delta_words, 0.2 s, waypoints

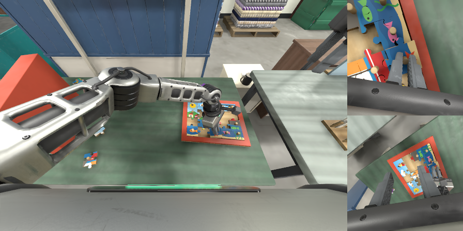R 399 189 298, 0 100 0, -35 0 -94, 44. L 198 493 236, 33 91 -25, -58 -1 -81, 10. Base. Head 0 57. Camera 534, 0 84 55, 100 0 0

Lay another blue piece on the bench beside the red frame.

R left 1 up 1 tipaway 0 L up 8 away 1 tipaway 0 close 10 B500500500 E504498
